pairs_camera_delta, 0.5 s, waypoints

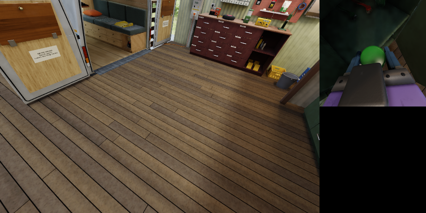R -2838 1434 -1035, -74 62 26, -32 -67 67, 66. Base. Camera 1336, 10 -73 -68

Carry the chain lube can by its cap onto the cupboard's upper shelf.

position x=-28 y=+33 z=-14 rotation rx=+0.7 ry=-7.5 rz=-7.1 grip=-5
